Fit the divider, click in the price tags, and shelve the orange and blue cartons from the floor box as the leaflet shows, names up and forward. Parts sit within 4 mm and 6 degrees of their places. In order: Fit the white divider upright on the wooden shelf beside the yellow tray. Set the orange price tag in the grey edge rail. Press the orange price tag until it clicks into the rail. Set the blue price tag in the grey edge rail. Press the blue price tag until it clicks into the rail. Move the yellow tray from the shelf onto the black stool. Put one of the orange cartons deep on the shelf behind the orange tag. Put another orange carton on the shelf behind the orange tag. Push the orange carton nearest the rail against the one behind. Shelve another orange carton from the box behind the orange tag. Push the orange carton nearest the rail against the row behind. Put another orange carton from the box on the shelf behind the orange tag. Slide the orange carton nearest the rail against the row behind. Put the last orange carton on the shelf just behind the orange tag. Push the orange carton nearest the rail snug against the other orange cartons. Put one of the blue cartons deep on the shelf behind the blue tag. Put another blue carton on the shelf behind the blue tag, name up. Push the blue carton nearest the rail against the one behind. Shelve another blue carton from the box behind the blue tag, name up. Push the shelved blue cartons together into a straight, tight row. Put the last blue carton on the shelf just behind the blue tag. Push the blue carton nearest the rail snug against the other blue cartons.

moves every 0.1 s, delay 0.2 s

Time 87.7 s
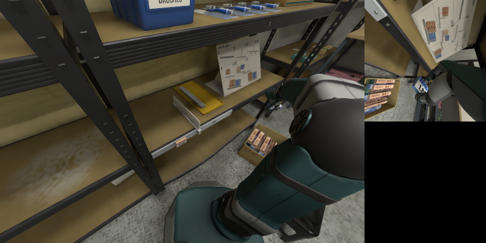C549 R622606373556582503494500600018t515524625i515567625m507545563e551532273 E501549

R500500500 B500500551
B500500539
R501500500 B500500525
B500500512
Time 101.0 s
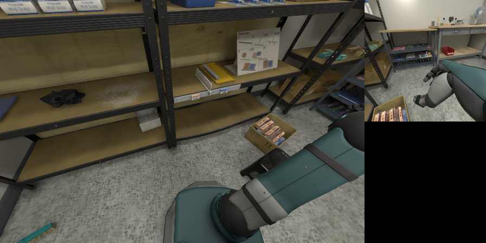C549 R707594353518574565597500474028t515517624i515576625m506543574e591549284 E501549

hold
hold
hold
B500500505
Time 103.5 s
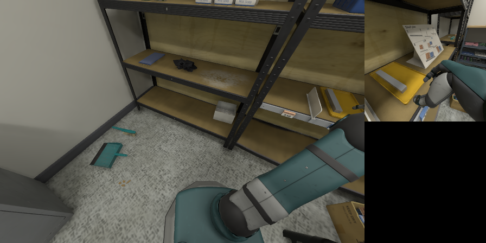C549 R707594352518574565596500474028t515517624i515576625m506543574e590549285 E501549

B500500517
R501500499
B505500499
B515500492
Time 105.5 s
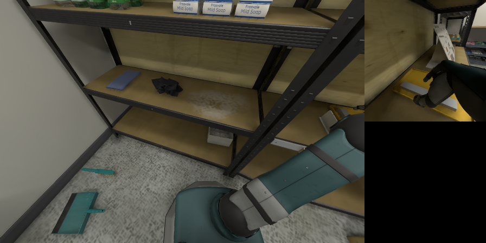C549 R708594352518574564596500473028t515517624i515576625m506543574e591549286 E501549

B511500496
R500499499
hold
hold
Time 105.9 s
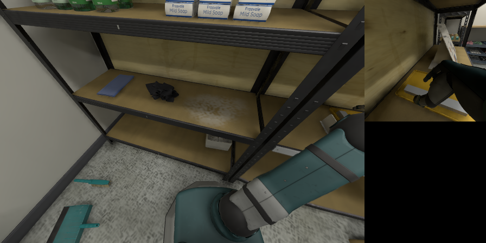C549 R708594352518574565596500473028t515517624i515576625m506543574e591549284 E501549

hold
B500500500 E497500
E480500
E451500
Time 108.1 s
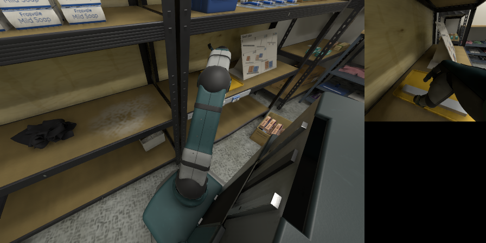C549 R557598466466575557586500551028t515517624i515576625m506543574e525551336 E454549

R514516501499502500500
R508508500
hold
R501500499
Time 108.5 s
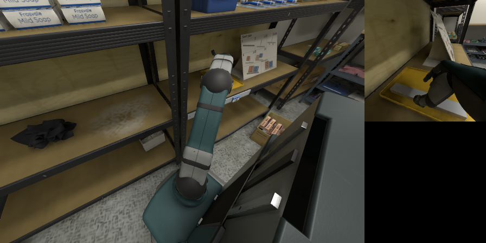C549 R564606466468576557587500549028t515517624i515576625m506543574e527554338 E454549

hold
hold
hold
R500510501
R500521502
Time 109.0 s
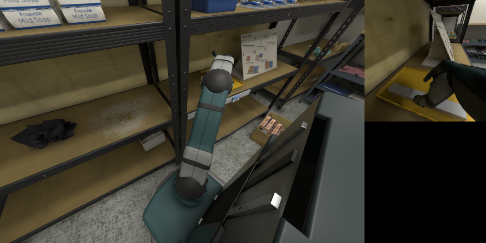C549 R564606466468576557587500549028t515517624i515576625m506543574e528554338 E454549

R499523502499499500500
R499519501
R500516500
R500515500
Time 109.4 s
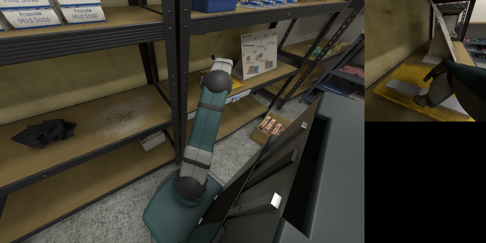C549 R564614467468576556587501549028t515517624i515576625m506543574e528556340 E454549

R500509500
hold
hold
Rt499505500i500495500
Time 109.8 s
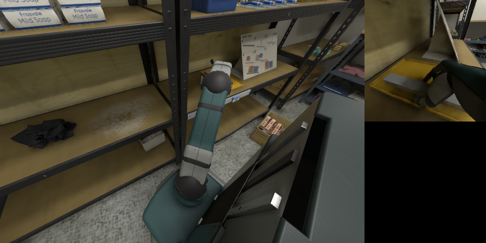C549 R564619467468576556587501549027t516518624i515576625m506543574e528557341 E454549

hold
Ri500495500
Rt500503500i500495500
Rt500503500i500495500
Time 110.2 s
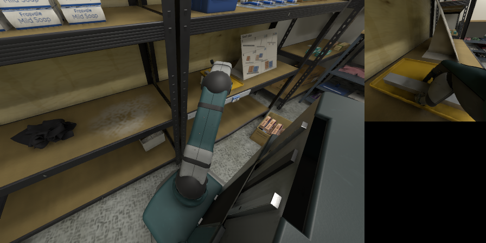C549 R564619467468576556587501549021t515522624i515572625m506543574e528557341 E454549

Rt500503500i500495500
Rt500503500i500495500
Rt500504500i500499500
Rt501505499i501494498
Rt502518495i503481494m500500497
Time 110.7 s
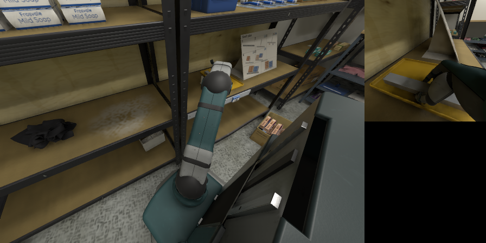C549 R564619467468576556587501549014t515526624i516566625m506544574e528557341 E454549

Rt503529490i505470488
Rt503532487i505467485m500500497
Rt503533487m500500497
Ri506468486m500500497
Rm500500497
Rm500500497
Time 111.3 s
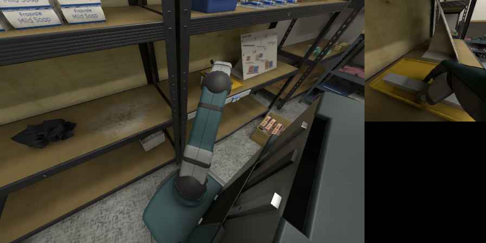C549 R564619467468576556587501549012t515527624i517565625m507544570e528557341 E454549

hold
R500498500t504532487i506467485m500500497
R500491500
R501481500m500500497
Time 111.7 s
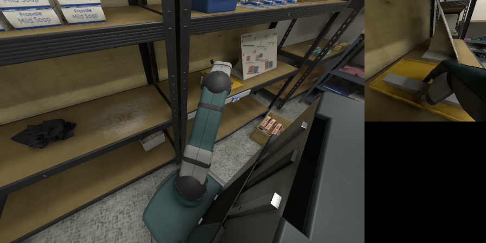C549 R564619467468576556587501549012t515527624i515565625m507544567e528557341 E454549

R501471499
R500464498
R498461494t504532487m500501499
R496461486501500499500
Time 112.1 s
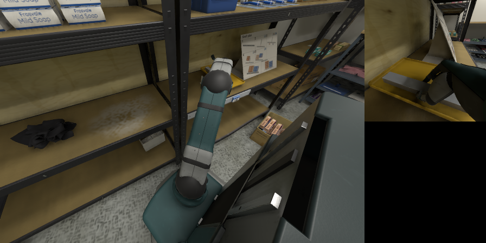C549 R564606466468576556587501549012t515527624i515566625m507544564e528555339 E454549

R492472471
R488483458
R486491452
R485496449
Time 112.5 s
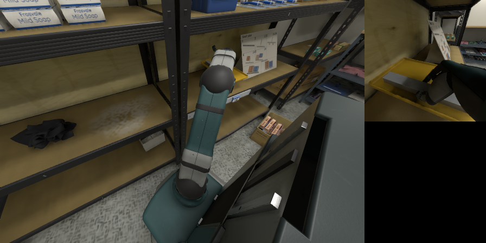C549 R561596456468576557587500549013t515527624i515566625m507545563e524545327 E454549

R484498449499501500500
R484498449
R484497449
R485497451
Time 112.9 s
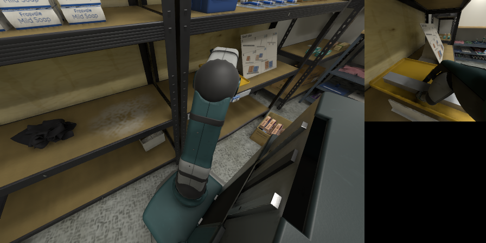C549 R554595434469576557588500548013t515527624i515566625m507545563e517535307 E454549

R487498458
R490499468
R494499482
R498499494500500500500
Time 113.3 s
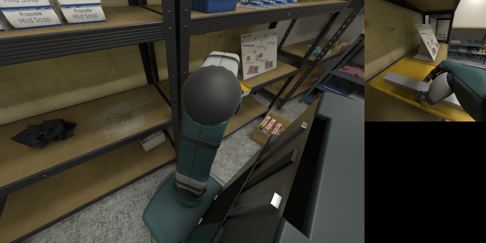C549 R549594416469576557588500548013t516527624i515566625m507545563e511531291 E454549

hold
hold
hold
B500500496
B500500490
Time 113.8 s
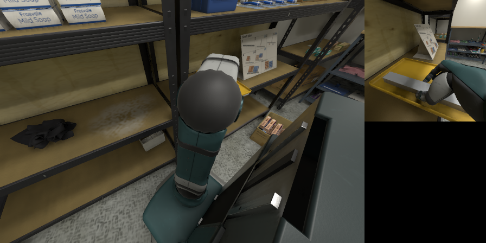C549 R548594415469576557588500548013t516527624i515566625m507545563e510531289 E454549

B500500481
B500500473
R501499499 B500500466
B500500459
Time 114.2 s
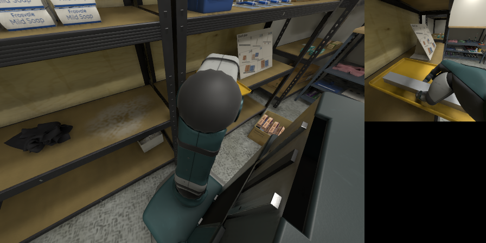C549 R548594415469576557588500548013t516527624i515566625m507545563e510531289 E454549

B500500452
B500500446
R501500500500500500500 B500500441
B500500435
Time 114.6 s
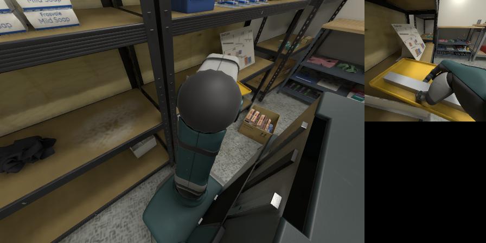C549 R548594414469576557588500548013t516527624i515566625m507545563e510531289 E454549

R501499499 B500500430
B500500426
B500500423
B500500420
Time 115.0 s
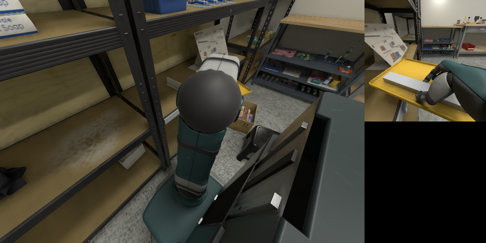C549 R549594414469576557588500547013t516527624i515566625m507545563e510531289 E454549

B500500418
B500500416
B500500415
B500500415
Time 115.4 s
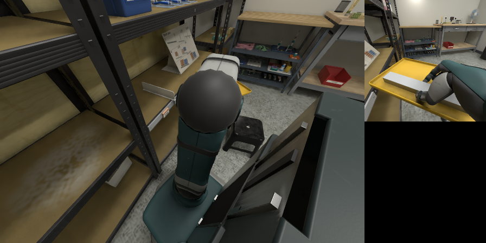C549 R548594414469576557588500547013t516527624i515566625m507545563e510531289 E454549

B500500416
B500500417
B500500419
B500500422
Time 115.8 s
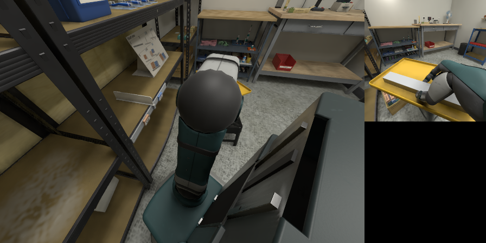C549 R548594414469576557588500547013t516527624i515566625m507545563e510531289 E454549

B500500426
B500500430
B500500434
B500500440
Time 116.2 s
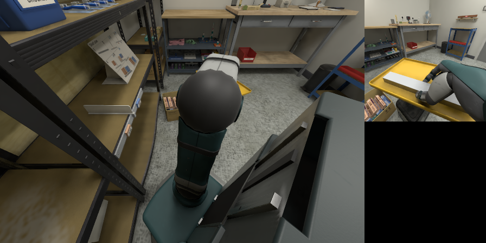C549 R548594414469576557588500547013t516527624i515566625m507545563e510531289 E454549

B500500446
B500500452
B500500458
R500499500 B500500465
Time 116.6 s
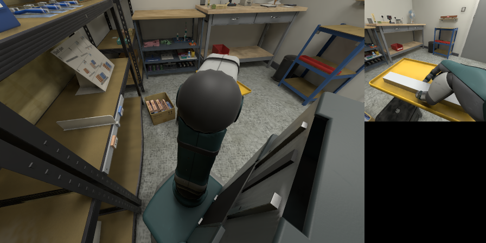C549 R548594414469576557588500547013t516527624i515566625m507545563e510531289 E454549

B500500473
B500500481
B500500489
R500499500
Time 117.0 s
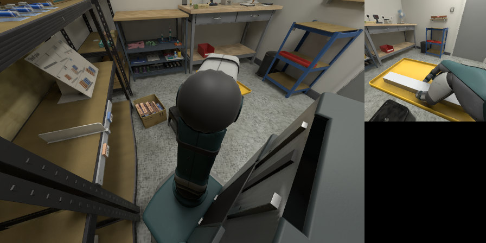C549 R548594415469576557588500548013t516527624i515566625m507545563e510531289 E454549

hold
hold
R499501501t502532487
R493512507500498500500
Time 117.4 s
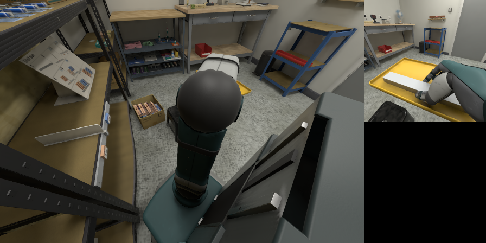C549 R548594415469576557588500548013t516527624i515566625m507545563e510531289 E454549

R487525514500496499500
R482536520500495499500
R478540522500494499500
R476543524500494499500
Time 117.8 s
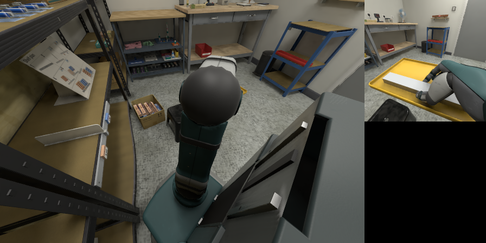C549 R543603420467576555585500552013t515527624i515566625m507545563e512532296 E454549

R476543524500494500500
R476543525500494500500
R476543525500494499500
R476543525500494499500
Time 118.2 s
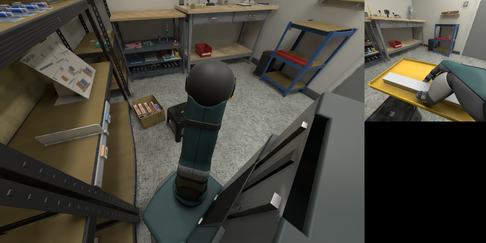C549 R533622430462577552580500560013t515527624i515566625m507545563e514536312 E454549

R477543524500494499500
R476543524500495499500
R476543525500495500500
R476543525500495500500
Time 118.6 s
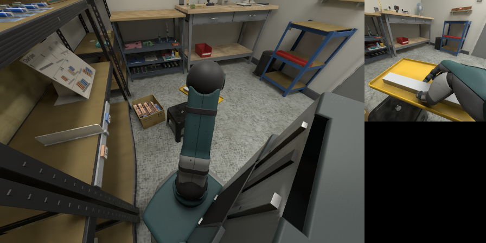C549 R521643442458578547574499567013t515527624i515566625m507545563e515545329 E454549

R476543525501495499500
R477542525501495499500
R477543525500495499500
R477543524500496499500
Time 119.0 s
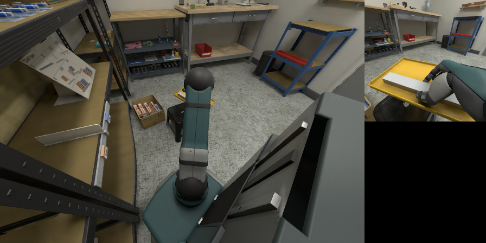C549 R511662453455578544569499573013t515528624i515566625m507545563e513557345 E454549

R477543524500496500500
R477542525501496500500
R477542525501496499500
R479542523501496499500
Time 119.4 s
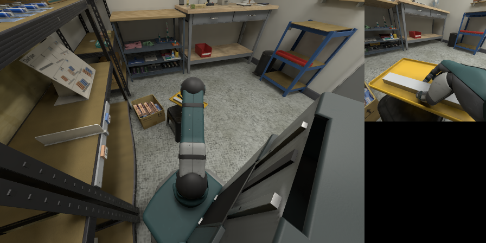C549 R501681463453579540564499577013t515528624i515566625m507545563e509574358 E454549

R482541520500497499500
R488538513500498500500
R494535507
R499529503501500500500
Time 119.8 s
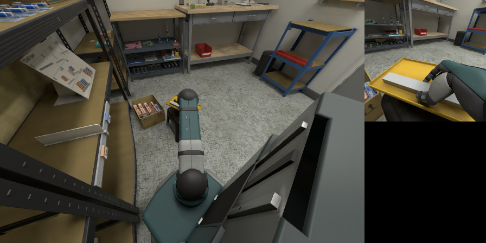C549 R494699470452579538560499580013t515528624i515566625m507545563e506593365 E454549

R501522501
R502516500
R502514500t502525491i504474490
R501508500t501509498i501491498
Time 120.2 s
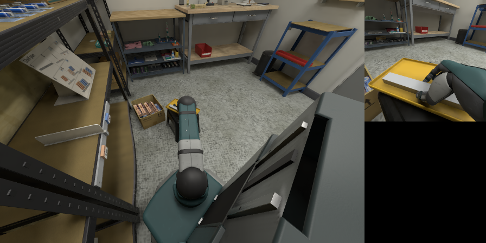C549 R493707471452579538560498580013t515528624i515566625m507545563e505603368 E454549

Rt500499500i500501500
Rt500497500i501503500
Rt500495500i501504500
Rt500489500i501510500m500499505
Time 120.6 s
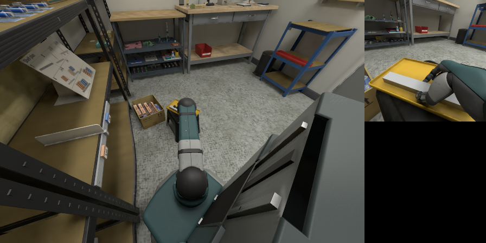C549 R494709471452579538560498580017t515525624i515569625m507545563e505604368 E454549

Rt500491500i500509500m500498507
Rt500495500i499505500m500498508
Rm500500506
Ri500499500m500501504
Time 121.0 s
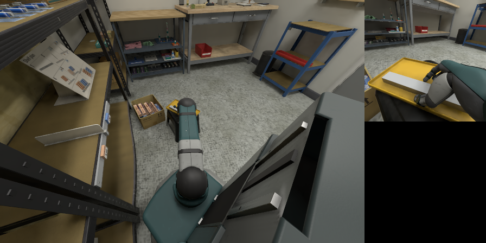C549 R494710471452579538560498580028t515517624i515577625m507542571e505605368 E454549

hold
Rt500501500
hold
Rm500500501
hold
R500498500
R499486499
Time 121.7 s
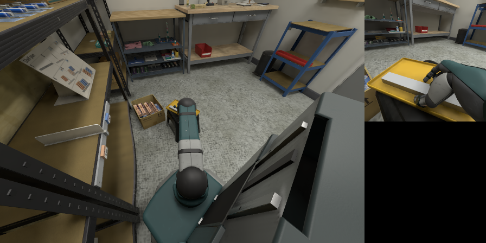C549 R494709471452579538560498580028t515517624i515576625m507544574e505604368 E454549

R496474497500499499500
R485470490500495497500
R473475481499492495500
R463484474499489493500
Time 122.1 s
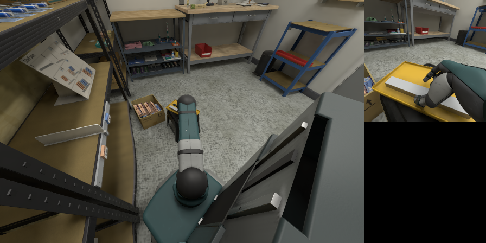C549 R491701469452580537558497581028t515517624i515576625m507544574e504596366 E454549

R458494471499486492500
R455499470499485491500
R454500469500485492500
R454500469500485492500
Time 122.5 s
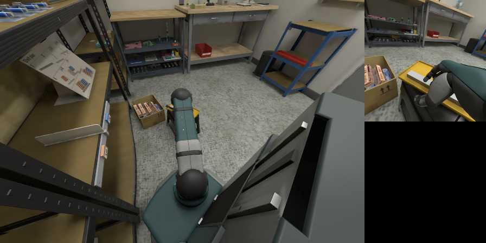C549 R473697455456586526538491592028t515517624i515576625m507544574e497586362 E454549

R454500468500484492500
R454499468500484492500
R455500466500484492500
R457499464501484492500
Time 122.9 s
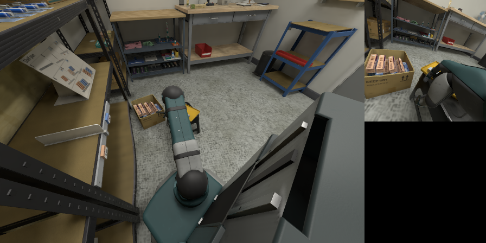C549 R456697443461590518518488598028t515517624i515576625m507544574e487581358 E454549

R459499463501484492500
R461499462502483492500
R463500460502483492500
R465500459502483492500
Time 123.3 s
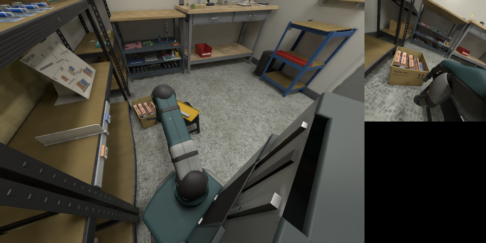C549 R440697427470594512492485599028t515517624i515576625m507544574e479576353 E454549

R467500458502483492500
R470499457502484492500
R471499456502484493500
R472500457503483493500
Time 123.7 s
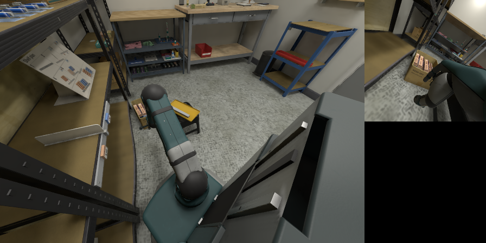C549 R427697409479597509466484593028t515517624i515576625m507544574e471572346 E454549

R473500457503483493500
R474500457503483493500
R475500458503484494500
R477501463503485495500
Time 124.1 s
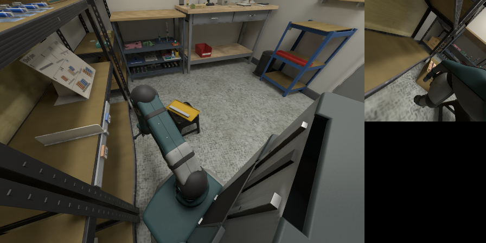C549 R416697391487599510443485580028t515517624i515576625m507544574e464568339 E454549

R481500470503488496500
R489500482501493497500
hold
hold
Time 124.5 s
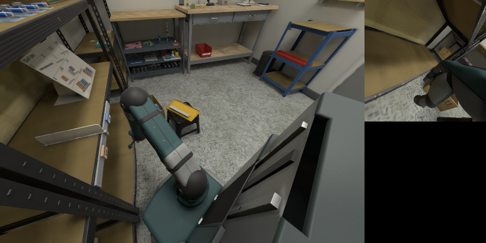C549 R409697379492599512428486568028t515517624i515576625m507544574e459567333 E454549

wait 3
Rt500499500i500501500
Rt500493501i501509501m499501511
Rt500483501i503516501m498509531
Rt500475500i505524499m498538547
